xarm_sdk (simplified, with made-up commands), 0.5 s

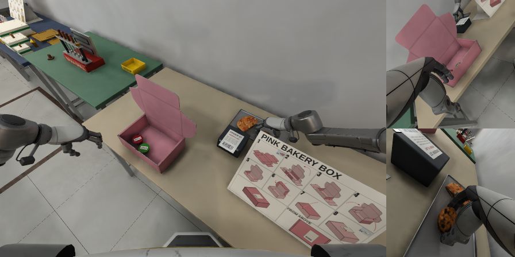R 640 -380 20, 8 -4 -100, 65 76 2, 67, tips 11 7 134, 26 90 135, 7 91 135, -11 44 64. L 463 409 172, 8 5 -100, -58 82 0, 62, tips 12 -12 134, 26 -90 135, 7 -90 136, -11 -43 71. Base. Head 0 52. Camera 130 1 732, 61 0 -79, 0 -100 0
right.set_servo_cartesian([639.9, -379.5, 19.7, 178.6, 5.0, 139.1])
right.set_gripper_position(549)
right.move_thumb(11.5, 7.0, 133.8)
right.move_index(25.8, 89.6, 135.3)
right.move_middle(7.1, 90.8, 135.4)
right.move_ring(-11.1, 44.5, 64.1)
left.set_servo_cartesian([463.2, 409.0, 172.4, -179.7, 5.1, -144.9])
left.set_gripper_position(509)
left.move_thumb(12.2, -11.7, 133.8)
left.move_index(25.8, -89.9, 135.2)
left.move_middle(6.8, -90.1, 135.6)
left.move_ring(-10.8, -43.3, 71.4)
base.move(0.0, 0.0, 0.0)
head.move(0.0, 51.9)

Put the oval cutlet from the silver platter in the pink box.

right.set_servo_cartesian([640.2, -378.7, 50.6, 178.3, 5.0, 139.1])
right.set_gripper_position(420)
right.move_thumb(11.5, 15.0, 133.8)
right.move_index(25.7, 87.4, 135.2)
right.move_middle(7.1, 86.8, 134.4)
right.move_ring(-11.1, 45.5, 63.1)
left.set_servo_cartesian([463.6, 408.7, 172.4, -179.7, 5.1, -144.9])
left.set_gripper_position(510)
left.move_thumb(12.0, -12.2, 133.8)
left.move_index(25.8, -89.5, 135.2)
left.move_middle(6.8, -90.7, 135.6)
left.move_ring(-10.8, -43.5, 71.3)
